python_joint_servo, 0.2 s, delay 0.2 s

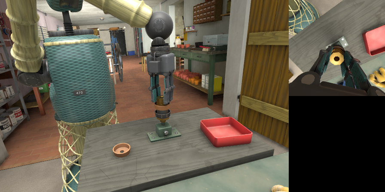R joints 142 -13 54 91 -28 -59 118, 581 306 160, 0 -1 -100, 78 63 0, 36. Torso joints 485. Camera 1110 90 362, -91 26 -33, 30 95 -8
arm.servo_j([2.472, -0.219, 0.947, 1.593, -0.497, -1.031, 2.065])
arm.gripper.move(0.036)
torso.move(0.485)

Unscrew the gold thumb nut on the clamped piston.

arm.servo_j([2.319, -0.127, 1.106, 1.593, -0.748, -1.141, 1.336])
arm.gripper.move(0.000)
